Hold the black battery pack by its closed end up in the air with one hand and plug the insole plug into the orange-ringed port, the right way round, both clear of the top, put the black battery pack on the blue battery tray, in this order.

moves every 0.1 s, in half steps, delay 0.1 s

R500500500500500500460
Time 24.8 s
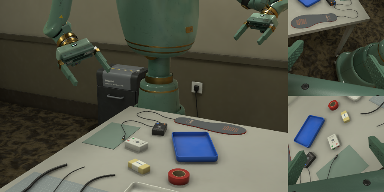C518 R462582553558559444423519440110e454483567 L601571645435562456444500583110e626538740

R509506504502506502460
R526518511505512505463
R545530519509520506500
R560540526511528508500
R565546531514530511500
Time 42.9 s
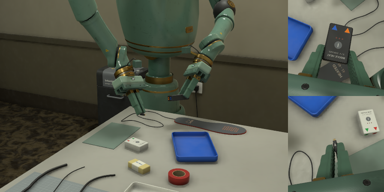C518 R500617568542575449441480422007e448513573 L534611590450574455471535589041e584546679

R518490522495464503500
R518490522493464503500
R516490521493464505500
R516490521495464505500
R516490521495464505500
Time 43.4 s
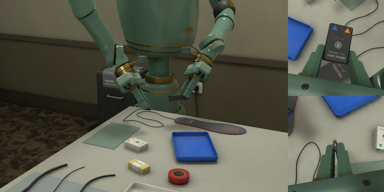C518 R504614574554575460471472408007e447510572 L534611590450574455471535589041e584546679

R516490521495462505500
R516492523495462505500
R516492523495464505500
R516490521495464505500
R518490522495464505500
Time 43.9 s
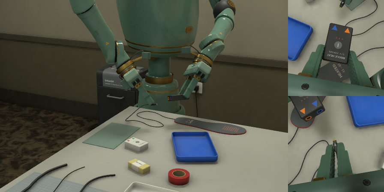C518 R509612580560576476505467406007e447507572 L534611590450574455471535589041e584546679

R524492525495466503500
R532492525495472503500
R531494520498482502500
R524496513500490502500
R513498507500496500500
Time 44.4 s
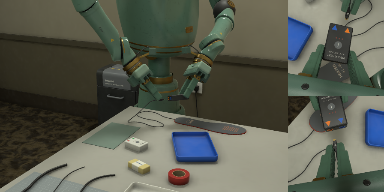C518 R515610586562577488528464411007e448507571 L534611590450574455471535589041e584546679

hold
hold
R498500500
hold
hold
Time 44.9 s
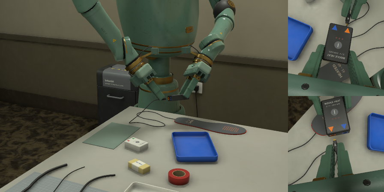C518 R516610586563577489529464411007e448508571 L534611590450574455471535589041e584546679

R502500500501500496500
R506502503502498492500
R507502505
R507500505
R509498504500500498500
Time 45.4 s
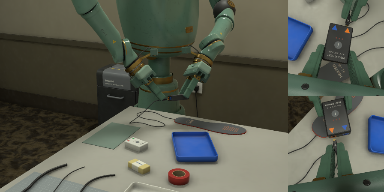C518 R518611586565575490529463411007e448509571 L534611590450574455471535589041e584546679

R509498504
hold
hold
hold
R507498503
R513498505
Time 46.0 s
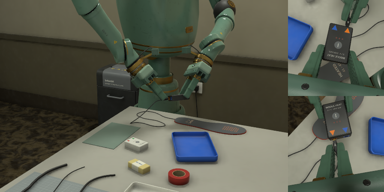C518 R519611587566575490528463411007e448510571 L535611590450574455471535589041e584546679

R515498505
R517498505
R519498508
R519496508
R519496508
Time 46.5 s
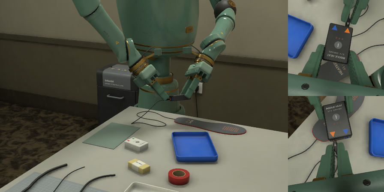C518 R521611587565576489528463411007e449511571 L536611590451575455472535589041e585545679

R521496508
hold
hold
hold
R502498502
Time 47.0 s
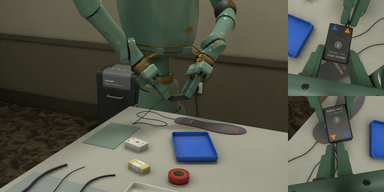C518 R522611588565576489528463411007e449511571 L536611590451575455472535589041e585545679

R494498499
R488498498
R489500496
R491500496
hold
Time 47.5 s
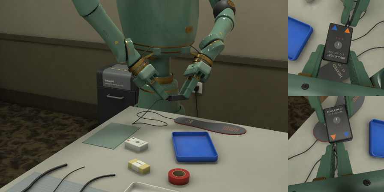C518 R520610587566574491528464411007e448510571 L534611590450574455471535589041e584546679

hold
hold
R498500500500500502527
R500500500500500502540
R502500500500500502540
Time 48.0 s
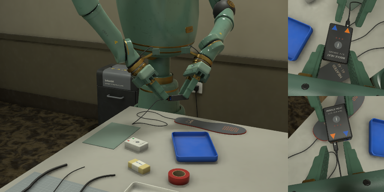C518 R519611587566575491529464411061e448510571 L534611590450574455471535589041e584546679

R502500500500502500521
hold
R500498500
R511498496499502506500
R525496495500502510500
